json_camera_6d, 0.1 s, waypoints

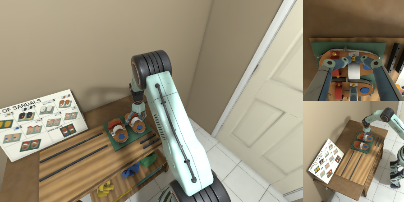R -83 117 875, 1 75 66, 7 66 -75, 70, tips 0 -14 146, 12 7 147, -88 51 135. Base. Camera 737, 0 -76 -65
{"arm": {"position": [-0.083, 0.117, 0.875], "rotation": [0.997, -0.056, 0.047, 0.072, 0.656, -0.752], "gripper": 0.070, "thumb": [0.000, -0.014, 0.146], "index": [0.012, 0.007, 0.147], "middle": [-0.088, 0.051, 0.135]}, "base": [0.000, 0.000, 0.000]}

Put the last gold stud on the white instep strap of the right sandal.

{"arm": {"position": [-0.085, 0.125, 0.878], "rotation": [0.997, -0.066, 0.039, 0.073, 0.666, -0.743], "gripper": 0.067, "thumb": [0.000, -0.012, 0.146], "index": [0.010, 0.004, 0.145], "middle": [-0.089, 0.052, 0.135]}, "base": [0.000, 0.000, 0.000]}
